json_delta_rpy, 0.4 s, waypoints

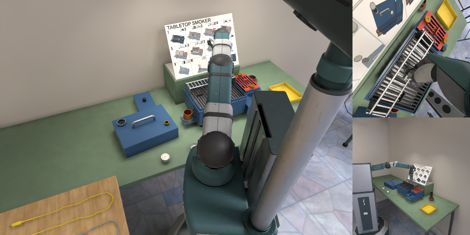R 37 -648 211, 59 30 -75, -76 -12 -64, 0, tips 35 61 115, 18 55 125, 5 41 112. Base. Camera 132 456 960, 7 -72 -69, -100 -7 -3

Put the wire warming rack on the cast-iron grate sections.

{"arm": {"position": {"x": -0.1, "y": 0.5, "z": -5.1}, "rotation": {"roll": 0.2, "pitch": -0.1, "yaw": 0.4}, "thumb": {"thumb_x": 1.9, "thumb_y": -10.4, "thumb_z": 5.0}, "index": {"index_x": 2.0, "index_y": -8.9, "index_z": -4.3}, "middle": {"middle_x": 0.0, "middle_y": -0.1, "middle_z": 0.0}}, "base": {"forward": -0.3, "left": 0.0, "turn_left": 0.0}}
